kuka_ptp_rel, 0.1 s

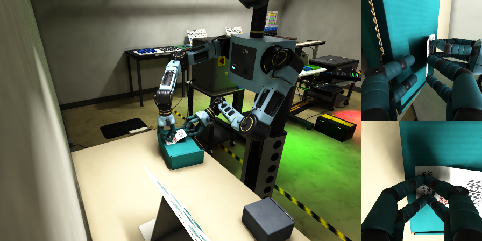R joints 77 10 -104 69 85 -71 -120, 494 -15 91, -2 2 -100, -100 -2 1, 0, tips 19 -3 131, 19 9 131, -19 13 133, -19 2 128. L joints 32 16 -95 109 -26 -95 -87, 383 -19 110, 84 0 -54, 54 -1 84, 17, tips 18 15 131, 19 -18 130, -19 -15 131, -19 15 131. Torso joints 842. Base. Camera 748 928 689, -29 -84 -46, -94 33 -1

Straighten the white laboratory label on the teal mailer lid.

R: PTP_REL {A1 -0.02, A2 -0.04, A3 0.00, A4 -0.10, A5 0.02, A6 0.00, A7 -0.05}
L: PTP_REL {A1 -0.06, A2 0.00, A3 -0.05, A4 0.22, A5 -0.07, A6 -0.21, A7 -0.05}
L: GRIP(13.9)
L: SET_index({index_x 0.0, index_y 1.3, index_z 0.5})
